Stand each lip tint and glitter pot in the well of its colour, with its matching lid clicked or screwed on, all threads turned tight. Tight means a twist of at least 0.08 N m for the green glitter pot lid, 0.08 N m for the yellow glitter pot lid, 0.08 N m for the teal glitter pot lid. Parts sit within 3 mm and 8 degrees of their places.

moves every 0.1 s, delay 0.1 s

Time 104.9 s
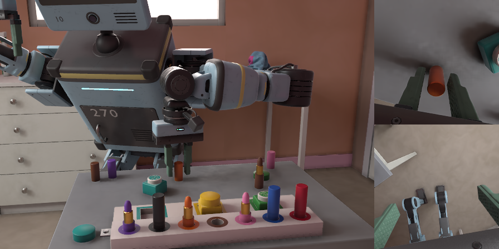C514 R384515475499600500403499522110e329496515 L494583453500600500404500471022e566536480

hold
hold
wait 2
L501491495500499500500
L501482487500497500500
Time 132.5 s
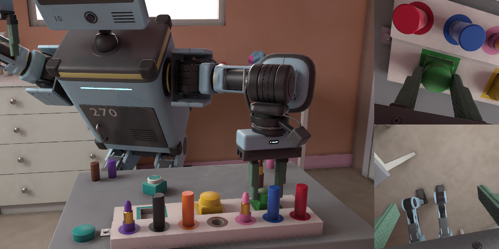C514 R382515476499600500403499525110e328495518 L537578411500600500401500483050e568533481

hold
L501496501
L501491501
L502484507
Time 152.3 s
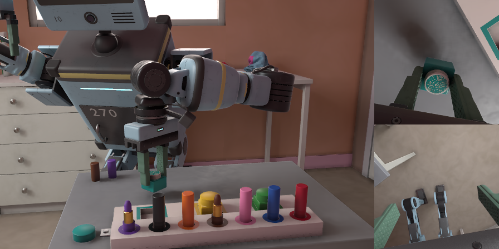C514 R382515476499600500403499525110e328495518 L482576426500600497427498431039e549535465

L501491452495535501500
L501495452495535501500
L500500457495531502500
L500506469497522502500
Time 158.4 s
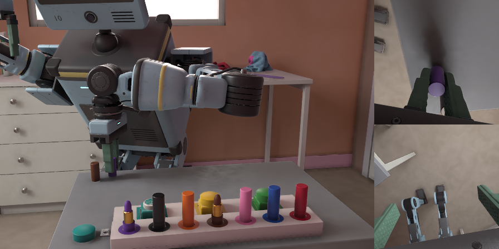C514 R382515476499600500403499525110e328495518 L454579456500600500480500402019e531534456

L512474460
L515476451e507487503
L516479449e504488502
L516482448500500500500e499492500
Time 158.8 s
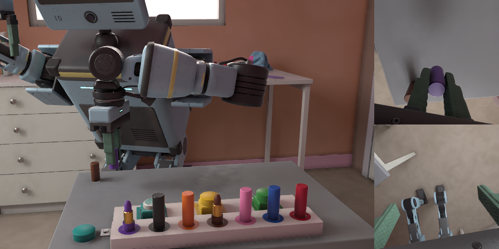C514 R382515476499600500403499525110e328495518 L460569437500600500480500402019e533529457

L515485447e495493499
L515486446
L515487447
L515490446
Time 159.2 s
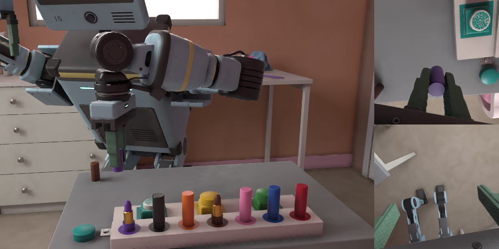C514 R382515476499600500403499525110e328495518 L467562414500600501480501402019e529526456

L515492446
L514495450
L512498456
L510502464
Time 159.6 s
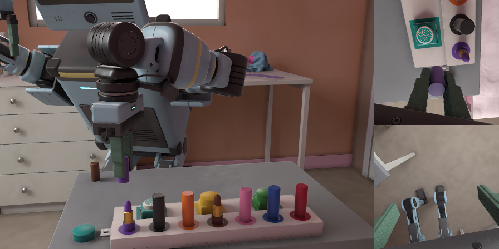C514 R382515476499600500403499525110e328495518 L473560393499600502480501402019e517524454

L507507475
L504509485
hold
hold
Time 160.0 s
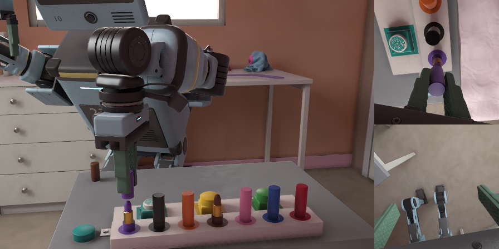C514 R382515476499600500403499525110e328495518 L475563386500600501480501402019e510524453

hold
hold
hold
L500505500
L500510500
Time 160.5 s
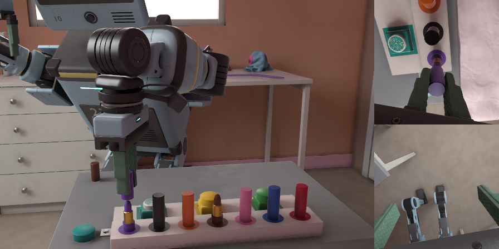C514 R382515476499600500403499525110e328495518 L475563386500600501480500402019e510524453

L500513499
L500512499
L500510500
L500509500
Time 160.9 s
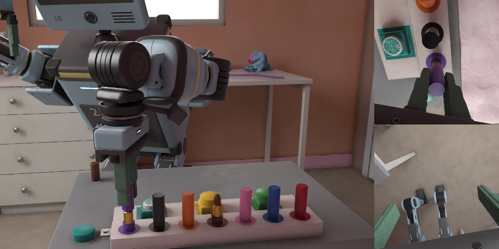C514 R382515476499600500403499525110e328495518 L475568386500600501480501402019e511527453

L500511500
L500514500
L500516500
L500515500
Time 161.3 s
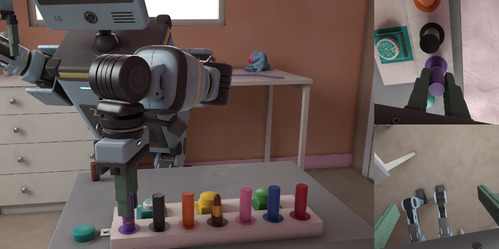C514 R382515476499600500403499525110e328495518 L475573386500600500480500402019e512529453

L500515500
L500518500
L500519500
hold
hold
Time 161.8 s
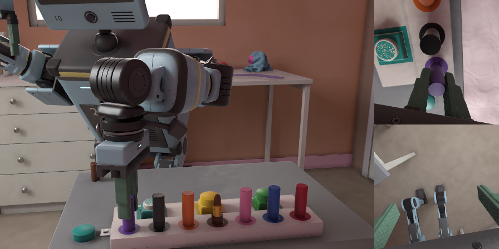C514 R382515477499600500403499525110e328495518 L475573386500600499480499402019e513530453

L500513499
L500507499
L500504499
L500502500500500500513
L500501500
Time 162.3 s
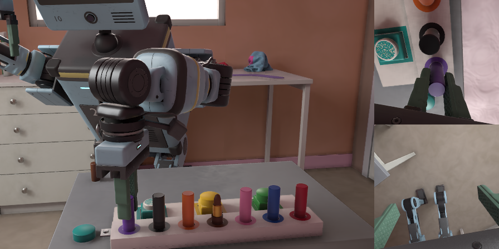C514 R382515476499600500403499525110e328495518 L475573386500600501480501402020e512530453

hold
hold
L500498500
L500493500
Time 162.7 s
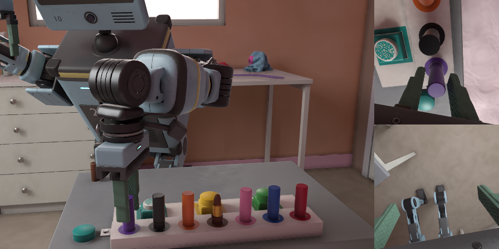C514 R382515476499600500403499525110e328495518 L475574386500600500480500402032e513530453

L499487500500498501500
L496479501500488500500
L493475502500476500500
L488480503500462500500
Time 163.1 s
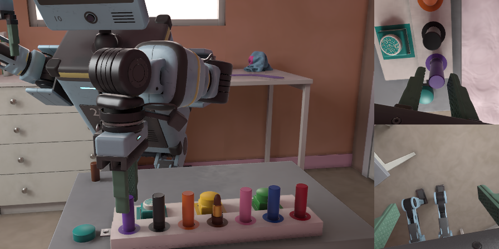C514 R382515476499600500403499525110e328495518 L474567386500600500492500400032e510525453

L484489504500451500518
L483496504500446500500
L482499504500445500500
L483503505500444500500
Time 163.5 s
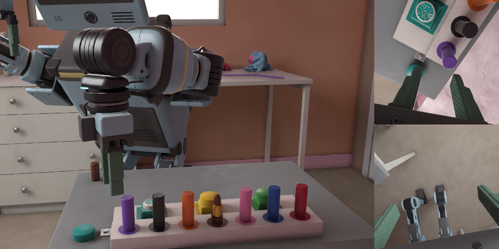C514 R382515476499600500403499525110e328495518 L468562388499600500559501419050e505524453

L483507505500444500500
L483512504500444500500
L483517504500445500500
L483526504500447500500
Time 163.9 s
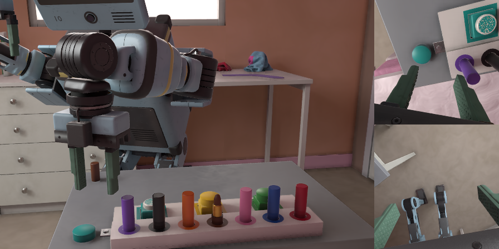C514 R382515476499600500403499525110e328495518 L460566390500600500599501489050e502527453

L485534504500452500500
L490535503500467500500
L496527501500485500500
L499515500500495500500
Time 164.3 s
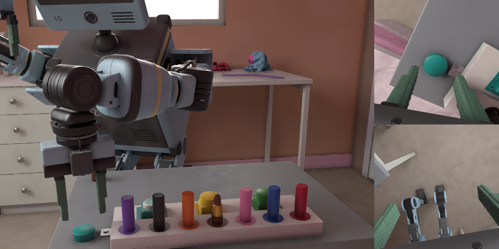C514 R382515476499600500403499525110e328495518 L455579391500600500589500545050e501534452

hold
hold
hold
hold
L500505500
